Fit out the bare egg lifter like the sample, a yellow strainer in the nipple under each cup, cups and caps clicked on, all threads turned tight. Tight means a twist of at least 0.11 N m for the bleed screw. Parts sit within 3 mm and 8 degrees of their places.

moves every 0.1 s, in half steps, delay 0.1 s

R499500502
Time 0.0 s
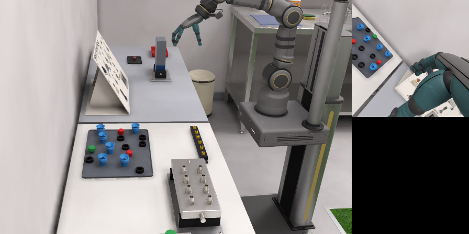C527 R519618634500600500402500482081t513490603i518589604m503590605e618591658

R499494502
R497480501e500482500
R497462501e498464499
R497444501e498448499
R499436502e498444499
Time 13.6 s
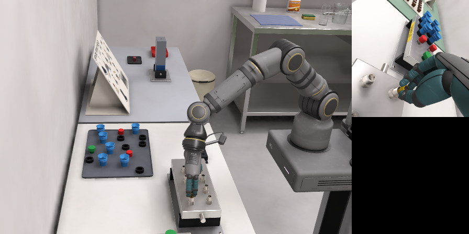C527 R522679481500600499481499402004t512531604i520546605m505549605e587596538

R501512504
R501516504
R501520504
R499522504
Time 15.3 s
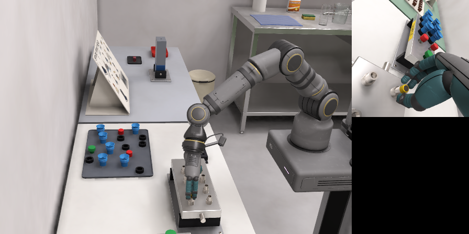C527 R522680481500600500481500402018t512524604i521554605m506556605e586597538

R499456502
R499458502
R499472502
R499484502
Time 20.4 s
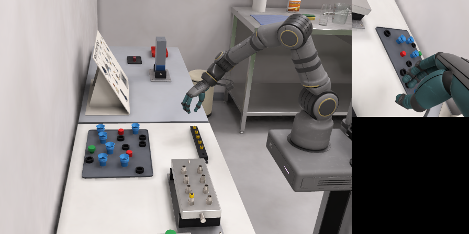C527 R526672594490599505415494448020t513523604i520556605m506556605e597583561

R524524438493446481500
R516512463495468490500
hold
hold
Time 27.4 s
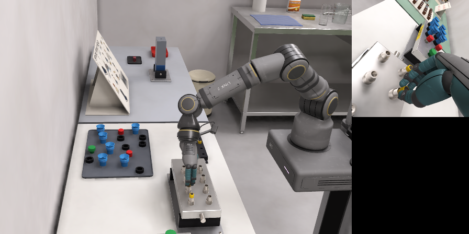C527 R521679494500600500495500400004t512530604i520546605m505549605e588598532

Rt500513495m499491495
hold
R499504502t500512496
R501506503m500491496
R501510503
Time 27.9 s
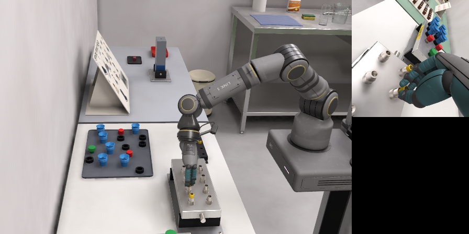C527 R521679494500600500495500400004t512531604i520546605m505548605e588598532

R501516503
R501520503
R501522503
R499522502
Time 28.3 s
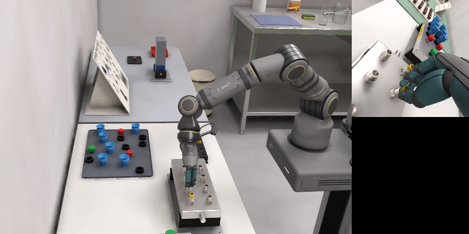C527 R521680494500600500495500400004t512531604i520546605m505548605e588599531

hold
hold
hold
R499510502503500499500t500507498i500499500m500496499
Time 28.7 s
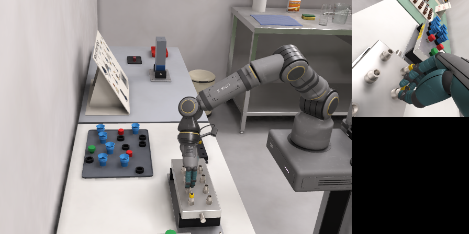C527 R521681494499600499495499400004t512530604i520545605m505548604e588599531

R499506502t500501500i500501500m500500501
R499504502t500499500m500501500
R499502502t500498500i500502500m500502500
Rt500498500i500503500m500503500
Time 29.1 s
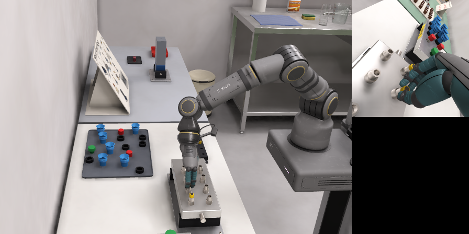C527 R521681494500600500495500400006t512529605i520547605m505548604e588599531

R499498502t500498500i500503500m500504501
Rt500495500i500508500m500508501
R499492502m500508502
R501474509500502500500m500503501
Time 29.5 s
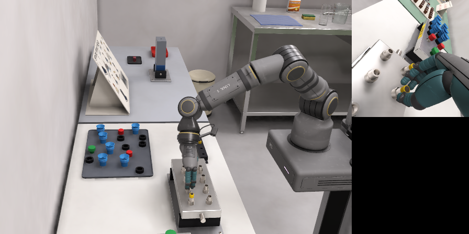C527 R521681494500600500495500400015t512525605i520552605m505554604e588599531

R503456522500506500500m500501501
R508450559500514500500t501499500i500502500
R515458599500522500500
R519472632500528500500
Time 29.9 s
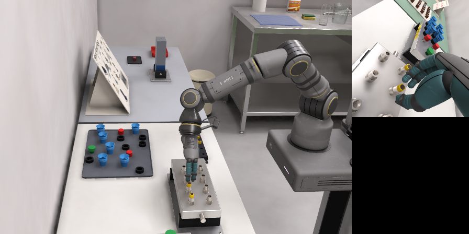C527 R522675499500600500491500400021t513523605i520556605m505557606e591596533

R521484645500530500500t500499500
R522492650500530500500
R522498650501530498500
R522502648501530498500
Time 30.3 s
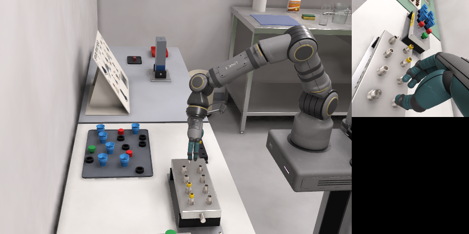C527 R525672522499600500474500403022t513522605i520557605m505557606e596587542

R522508648501530498500
R522512648500530500500
R522516648500530500500
R520522647500528500500
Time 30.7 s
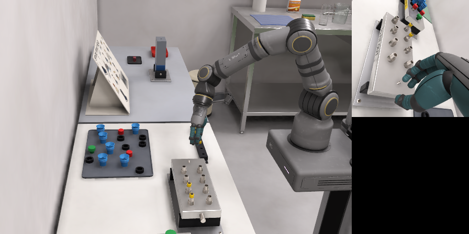C527 R529673546500600500458500409022t513522605i520557605m505557606e599583549

R521528645501530498500
R521536643501530498500
R520544641503530499500
R518558634502530501500
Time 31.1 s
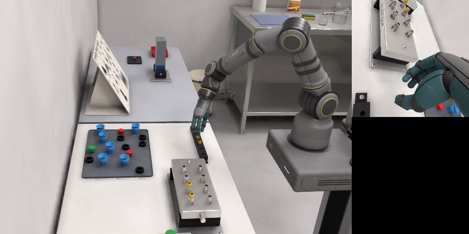C527 R532678570500600500443500418022t513522605i520557605m505557606e596584555

R517570625502528501500
R515574599500524500500
R511568571500518500500
R507548538
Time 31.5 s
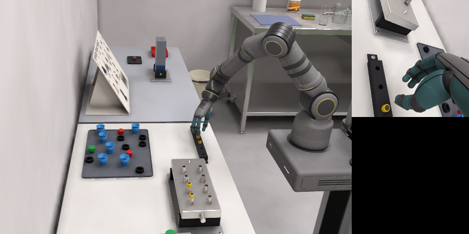C527 R535689589500600500431500427022t513522605i520557605m505557606e586590561

R503526518502506501500
hold
hold
hold
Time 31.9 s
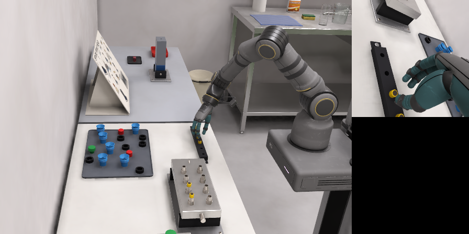C527 R536693592500600500429500430022t513522605i520557605m505557606e582594564

hold
hold
hold
R499500497
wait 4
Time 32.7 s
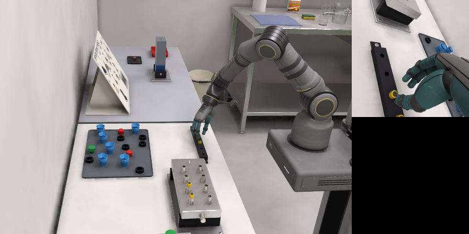C527 R535693592500600500429500430022t513522605i520557605m505557606e582594564

R500512500
R499524502
R499534502
R499534502t500503500i500498501m500496500
R502528501t500505500i500496501m500494500
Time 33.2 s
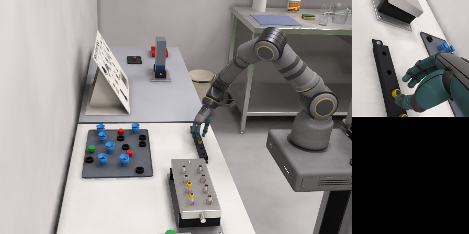C527 R535696592500600500429500430022t513522605i520557605m505557606e581595564

R500520500t500505500i500495500
Rt500505500i500493500m500494500
Rt500505500i500493500m500494500
Rt500505500i500494500m500494500
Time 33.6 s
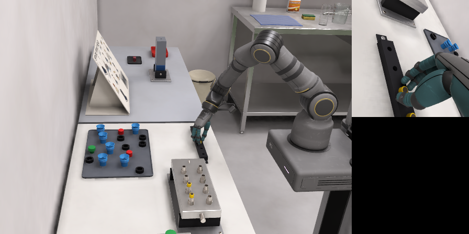C527 R536700592500600500429500430012t513527605i520552606m505550606e579598565

R499500502t499500500i500493499m500499499
Rt500503499i500497499m500497498
Rt500509497i499496498m500495497
Rt501512496m500494497
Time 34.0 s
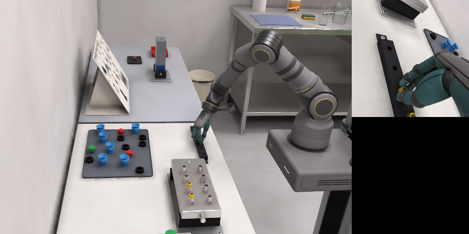C527 R536701592500600500429500430007t513528605i521546606m505548606e579598565

hold
R500494500i499496499
R500486500
R499468497500498500500e512486487
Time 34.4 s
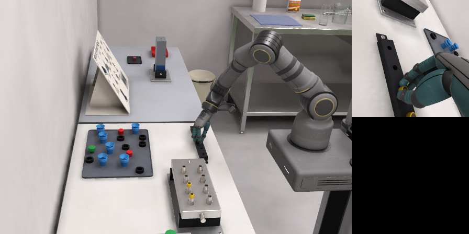C527 R536701592500600500429500430005t514530604i520546605m506548605e579598565

R500450494500496500500
R500430473500490500500
R499414445500484500500
R498410413498478499500
